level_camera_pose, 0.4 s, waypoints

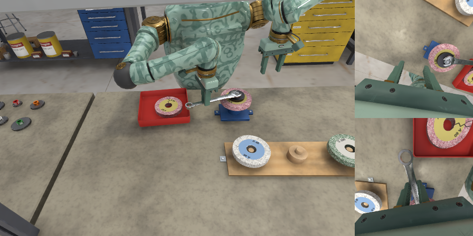R 76 560 651, 1 100 -3, -28 3 96, 19. L 328 481 723, 1 100 0, -99 1 -16, 50. Base. Camera 678, -4 71 71, 100 6 0
R519640413501600497472503596019 L582620431501600500401501484050 B500500500

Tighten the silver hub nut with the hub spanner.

R518640427500600500502500600000 L582620432501600499401501484050
